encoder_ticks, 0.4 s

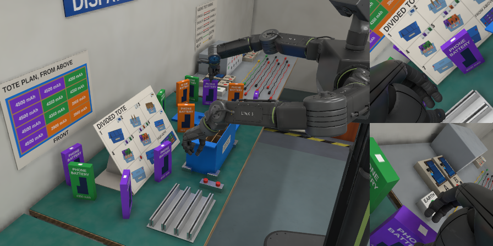R joints 88 49 -117 44 71 -67 94, 577 -591 157, 0 1 -100, 3 -100 -1, 36, tips 13 15 104, 20 64 105, 5 65 105, -9 34 56, -18 33 50. L joints 108 62 -122 102 76 -39 31, 564 280 223, 0 0 -100, -95 31 0, 8, tips 13 -29 104, 20 -49 105, 6 -50 105, -9 -34 56, -18 -32 49. Torso joints 788. Base. Camera 462 1233 839, 12 -87 -47, -99 -15 2
3051,2608,712,2547,2860,1281,3119,36,13,15,104,20,64,105,5,65,105,-9,34,56,-18,33,50,3273,2750,665,3211,2918,1605,2396,8,13,-29,104,20,-49,105,6,-50,105,-9,-34,56,-18,-32,49,788,0,0,2048

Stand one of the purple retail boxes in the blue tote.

3022,2597,718,2526,2860,1300,3125,25,13,20,104,20,55,105,5,58,105,-9,34,56,-17,33,50,3273,2751,665,3211,2918,1605,2396,8,13,-30,104,20,-49,105,6,-50,105,-9,-34,56,-18,-32,49,788,0,0,2048
